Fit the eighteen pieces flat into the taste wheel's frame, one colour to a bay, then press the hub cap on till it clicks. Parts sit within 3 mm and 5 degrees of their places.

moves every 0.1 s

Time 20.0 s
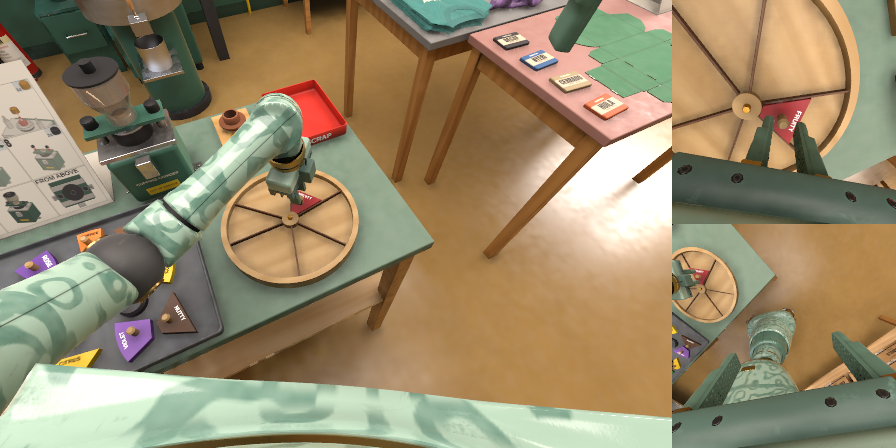C558 R553531305500600500600500493110e613498270 L477637353503599512529488595025e431593291

L492486494
L483493489499498500503
L470498480499496499500
L457500472499495499500e461512474
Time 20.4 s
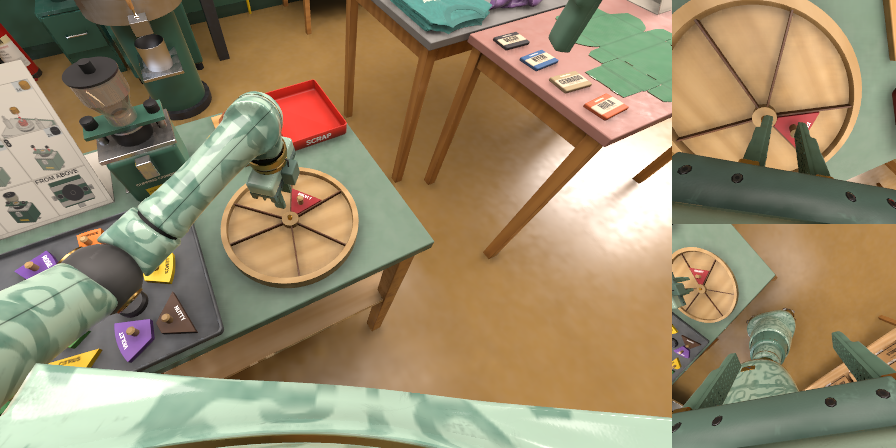C558 R553531305500600500600500493110e613498270 L468634347503599512525488596028e424594288

L448501466499494499500e453510467
L444501464499493500500e449504463
L442501463499493500500e448497460
L443502462498494500500e450492459
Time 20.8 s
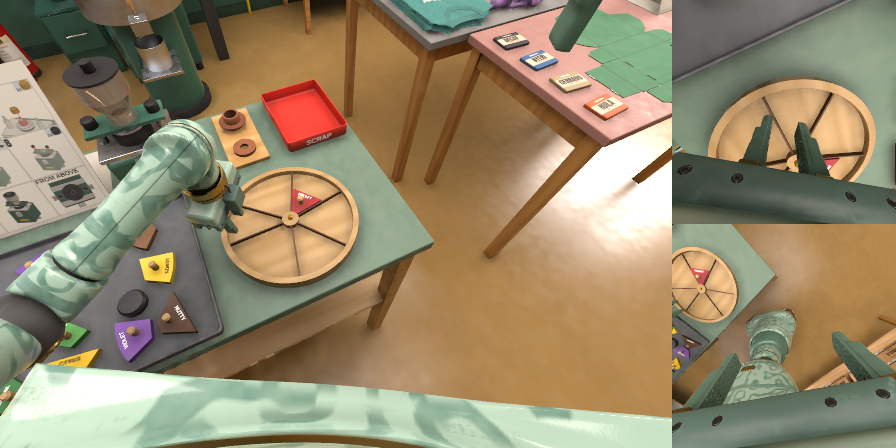C558 R553531305500600500600500493110e613498270 L445634332503599512516488598028e403597273

L443502461497494500500e451487456
L443501462497493499500e454481454
L443501462498493500500e456476452
L442501462498493500500e460471450
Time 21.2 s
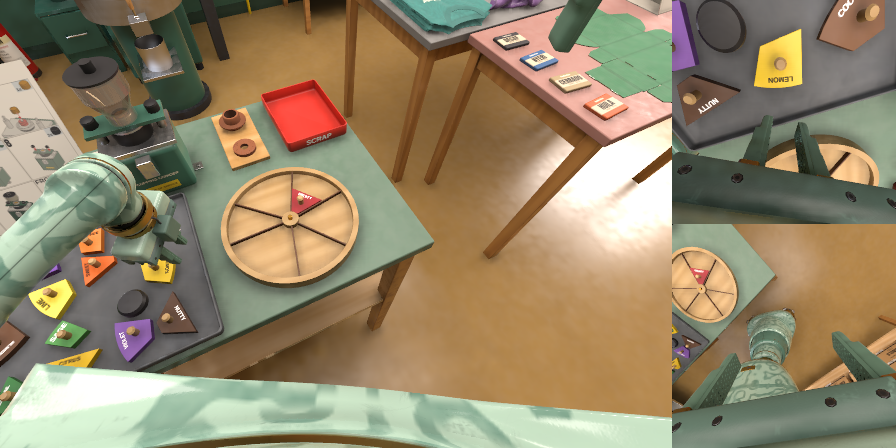C558 R553531305500600500600500493110e613498270 L421634316503600510506490599028e383589253

L443502462497493500500e467468450
L442501462497493500500e475468449
L442501462497493500500e485475448
L443501462498493501500e497484448
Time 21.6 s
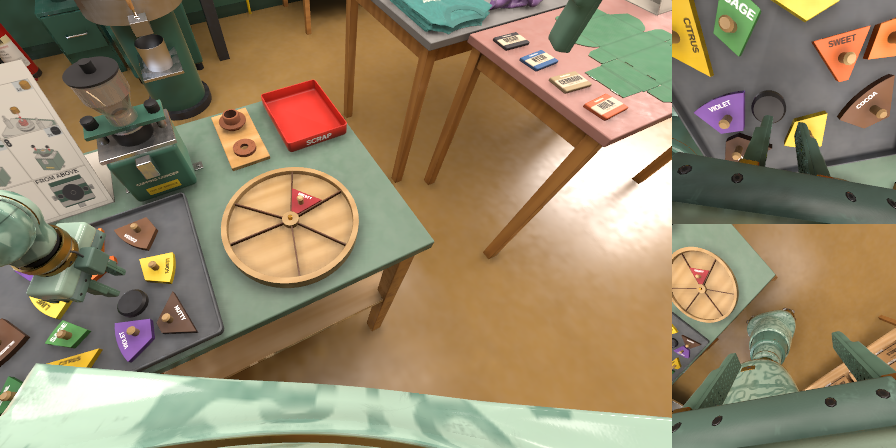C558 R553531305500600500600500493110e613498270 L397634300503600507497494600028e372577231

L442501461498493501500e505491450
L441501461498493501500e510495455
L441502462497492501500e512497463
L441502462497492501500e512497469
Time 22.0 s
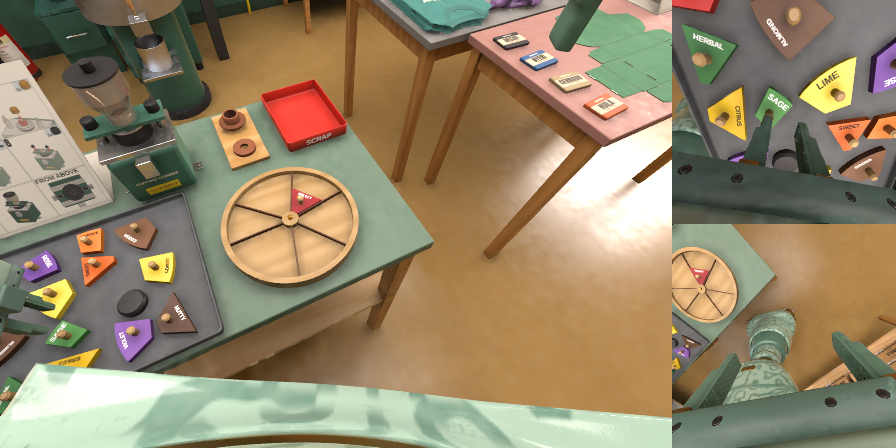C558 R553531305500600500600500493110e613498270 L373634285502600504486496599028e376575212

L442501462498493501500e511498475
L441501461498493501500
L442501461498493501500
L442502461499493501500
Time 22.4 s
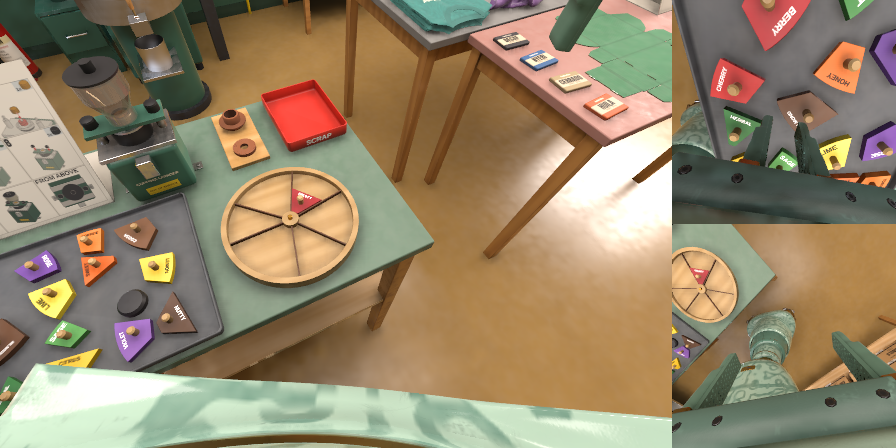C558 R553531305500600500600500493110e613498270 L348634269501600502477499597028e379573203

L444502462499493501500
L448501465499494501500
L457501471499495501500
L468501478499496501500
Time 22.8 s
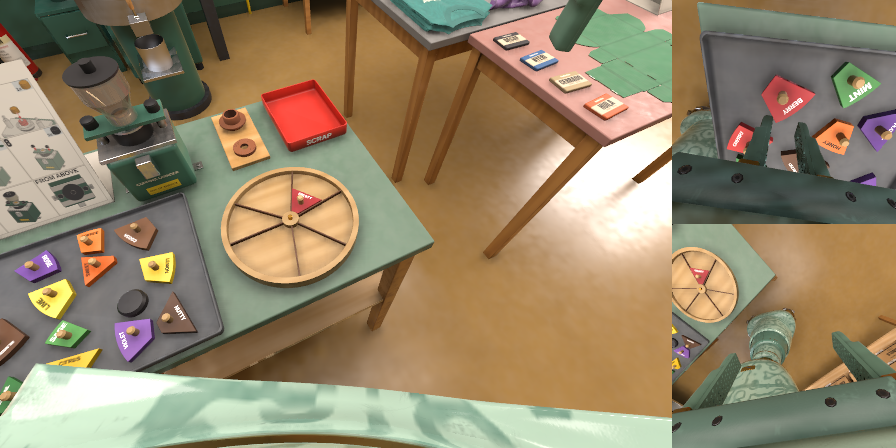C558 R553531305500600500600500493110e613498270 L329634256502600501469500595028e378572203

L480503486499497502500e500503504
L489504492e501505503
hold
L499502498
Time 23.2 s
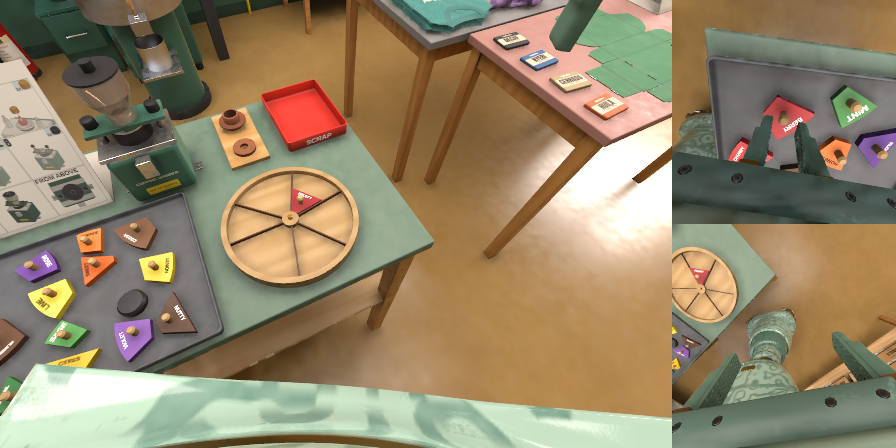C558 R553531305500600500600500493110e613498270 L325635253500600500468500595028e378573204

hold
L500501500
hold
hold
L501502500
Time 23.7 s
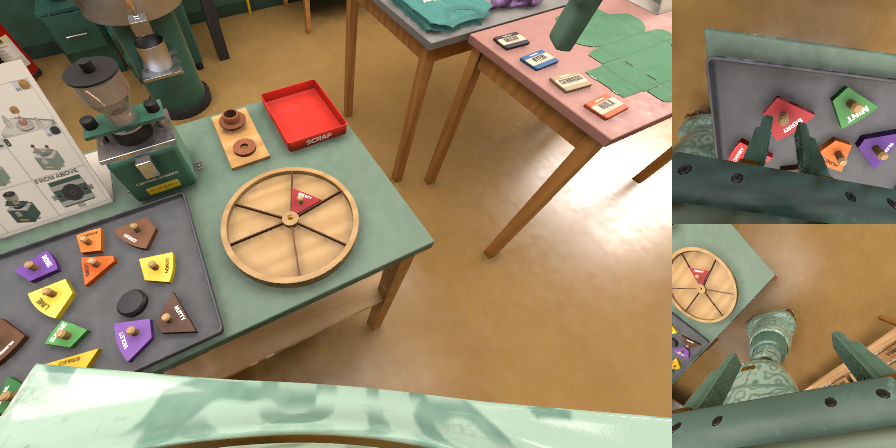C558 R553531305500600500600500493110e613498270 L324636253500600500468500595028e378573204

L501505500
L501511500
L501515500
L501516501
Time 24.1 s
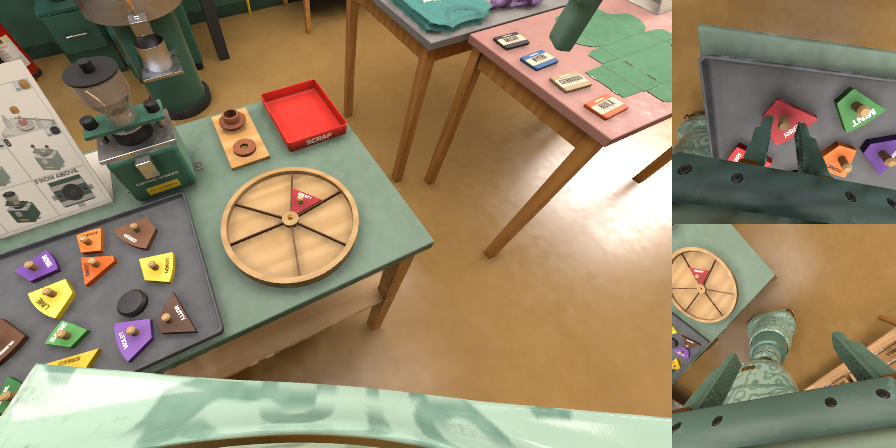C558 R553531305500600500600500493110e613498270 L325639253500600500468500595028e379575206

L501513500
L501507500
L500503499500500500472
hold
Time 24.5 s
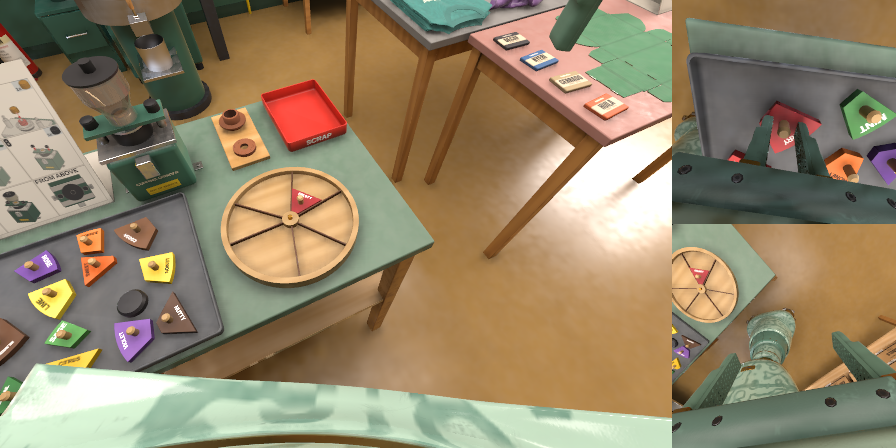C558 R553531305500600500600500493110e613498270 L325644253500600500468500595014e379577207

L500500500
hold
L500499500
L500495500
L500488500
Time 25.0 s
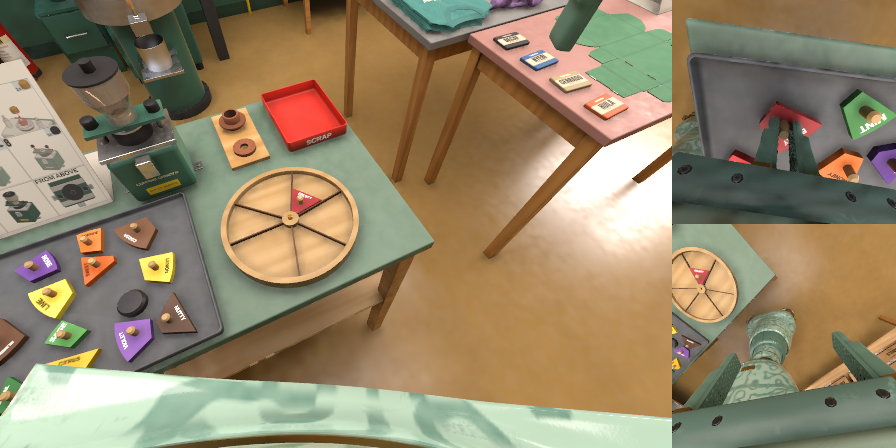C558 R553531305500600500600500493110e613498270 L325643253500600500468500595013e379576206

L500478499
L501471500
L506473503
L514480508
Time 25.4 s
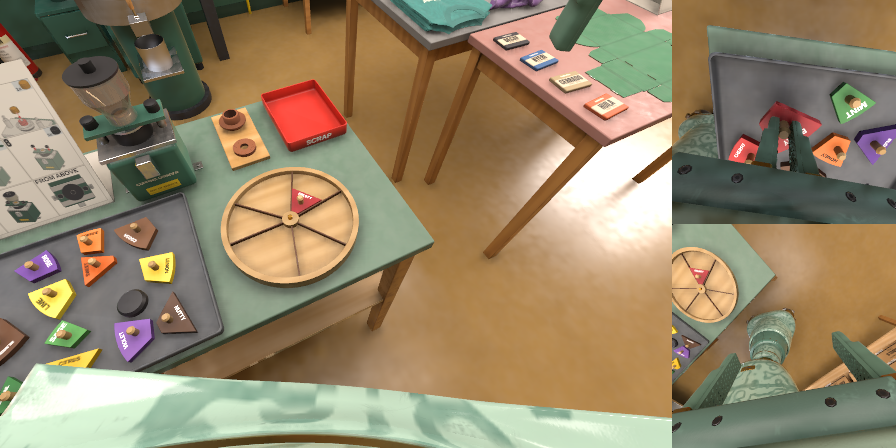C558 R553531305500600500600500493110e613498270 L326633254500600500468500595013e378571203

L527488518500501499500
L541494528500502499500e502500497
L551498535500503499500e500502502
L558499539500504499500e496500507
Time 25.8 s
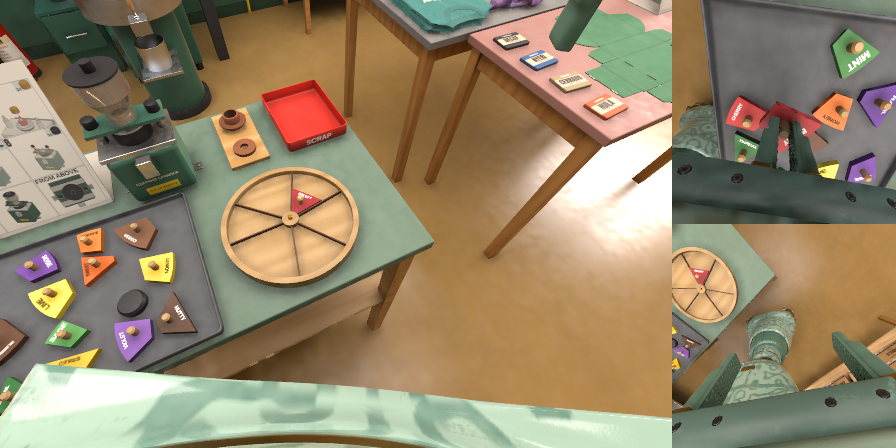C558 R553531305500600500600500493110e613498270 L342630265499600500470500595013e378570202

L560499540500503499500e492498512
L561499541500503499500
L561499541500503499500
L560499540500504499500
